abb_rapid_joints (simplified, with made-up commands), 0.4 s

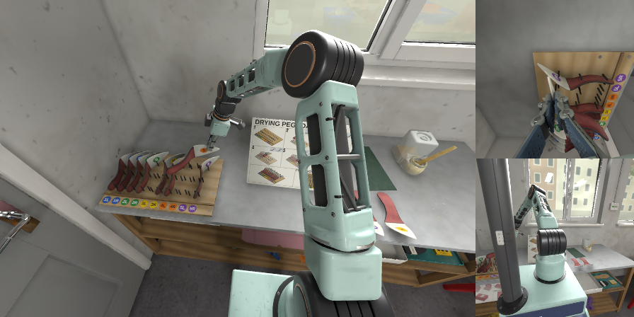R joints -6 47 26 85 -2 40 -80, 565 319 175, 4 34 -94, -97 -22 -12, 3. Torso joints 408. Base. Head 6 49. Camera -2 143 761, 66 7 -75, 10 -99 0
MoveAbsJ [-6.4,47.3,25.7,85.0,-1.8,40.4,-80.1], v10, fine, tool0;
g_MoveTo 2.8;
Set_torso [407.5];
Set_base [0.0,0.0,0.0];
Set_head [5.8,48.8];

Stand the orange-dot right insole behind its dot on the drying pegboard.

MoveAbsJ [-19.2,62.4,26.4,57.0,-13.4,60.5,-95.3], v300, fine, tool0;
g_MoveTo 0.0;
Set_base [0.0,-0.2,0.0];
Set_head [5.6,48.7];
